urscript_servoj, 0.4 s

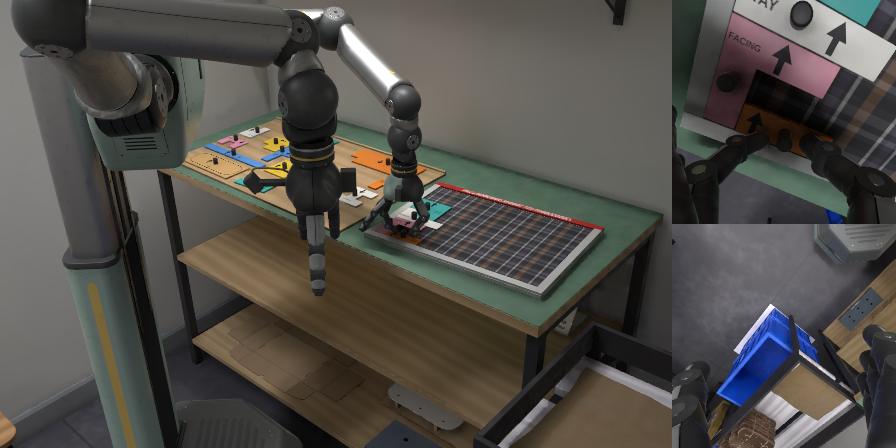R joints 3 126 -6 115 -72 32 27, 382 -501 339, 0 0 -100, 0 100 0, 126, tips 0 -75 145, 23 74 147, 0 74 147, -23 74 147. L joints 87 17 -113 80 -66 2 -46, 556 96 39, -1 0 -100, 94 -33 -1, 25, tips 0 22 144, 23 -91 138, 0 -20 146, -23 -92 137. Torso joints 800. Base. Camera 425 -1391 873, -2 88 -48, 100 -1 -5
servoj([0.0583, 2.2011, -0.1010, 2.0010, -1.2501, 0.5529, 0.4705]) # right
rq_move(0) # right
set_thumb([0.000, -0.075, 0.145]) # right
set_index([0.023, 0.074, 0.147]) # right
set_middle([0.000, 0.074, 0.147]) # right
set_ring([-0.023, 0.074, 0.147]) # right
servoj([1.5190, 0.2979, -1.9734, 1.3897, -1.1561, 0.0348, -0.8043]) # left
rq_move(205) # left
set_thumb([0.000, 0.022, 0.144]) # left
set_index([0.023, -0.091, 0.138]) # left
set_middle([0.000, -0.020, 0.146]) # left
set_ring([-0.023, -0.092, 0.137]) # left
set_torso([0.800])
set_base([0.000, 0.000, 0.0000])

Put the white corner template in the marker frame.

servoj([0.0582, 2.2016, -0.0999, 2.0018, -1.2503, 0.5531, 0.4717]) # right
servoj([1.5689, 0.3556, -1.9362, 1.4817, -1.2098, 0.0414, -0.7366]) # left
set_thumb([0.000, 0.022, 0.145]) # left
set_index([0.023, -0.102, 0.129]) # left
set_middle([0.000, -0.021, 0.146]) # left
set_ring([-0.023, -0.102, 0.129]) # left
set_base([0.000, 0.000, -0.0002])
